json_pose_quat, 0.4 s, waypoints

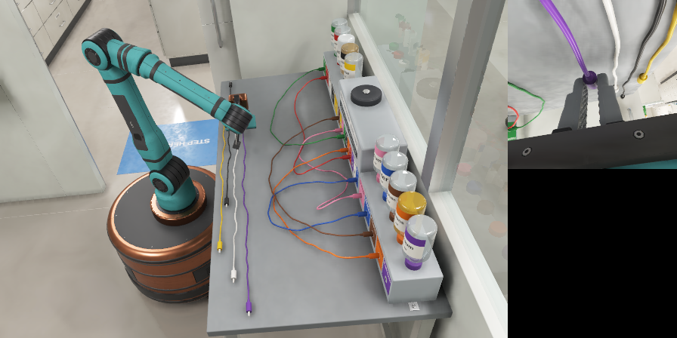R 418 21 34, -11 72 -68, -99 -14 0, 13. Camera 733 -1285 1031, -16 72 -68, 99 12 -11
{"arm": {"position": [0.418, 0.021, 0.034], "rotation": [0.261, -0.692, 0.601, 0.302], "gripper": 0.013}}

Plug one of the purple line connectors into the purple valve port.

{"arm": {"position": [0.501, 0.006, 0.096], "rotation": [0.309, -0.581, 0.710, 0.251], "gripper": 0.000}}
